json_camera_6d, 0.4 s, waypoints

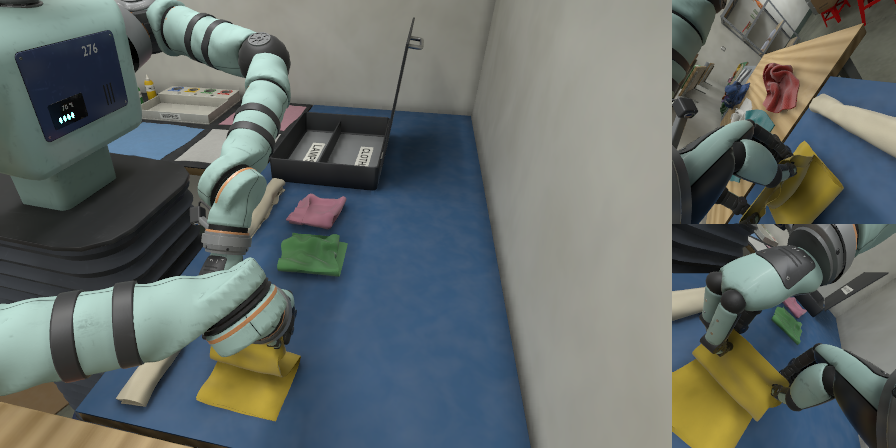R -80 162 545, 0 81 58, 25 -56 79, 0, tips 14 37 103, 18 45 105, 4 46 104. L -166 149 565, 10 83 56, 31 -56 77, 0, tips 12 -35 103, 18 -45 105, 4 -46 105. Base. Camera 527, 0 -81 -58
{"right": {"position": [-0.080, 0.162, 0.545], "rotation": [-0.967, -0.149, 0.205, 0.253, -0.561, 0.788], "gripper": 0.000, "thumb": [0.014, 0.037, 0.103], "index": [0.018, 0.045, 0.105], "middle": [0.004, 0.046, 0.104]}, "left": {"position": [-0.166, 0.149, 0.565], "rotation": [-0.945, -0.099, 0.312, 0.313, -0.556, 0.770], "gripper": 0.000, "thumb": [0.012, -0.035, 0.103], "index": [0.018, -0.045, 0.105], "middle": [0.004, -0.046, 0.105]}, "base": [0.000, 0.000, 0.000]}

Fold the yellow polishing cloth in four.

{"right": {"position": [-0.087, 0.194, 0.539], "rotation": [-0.967, -0.150, 0.205, 0.254, -0.559, 0.789], "gripper": 0.000, "thumb": [0.015, 0.045, 0.099], "index": [0.017, 0.038, 0.102], "middle": [0.004, 0.045, 0.103]}, "left": {"position": [-0.173, 0.180, 0.558], "rotation": [-0.938, -0.108, 0.329, 0.332, -0.552, 0.765], "gripper": 0.000, "thumb": [0.014, -0.046, 0.099], "index": [0.017, -0.038, 0.102], "middle": [0.004, -0.042, 0.103]}, "base": [0.000, 0.000, 0.000]}
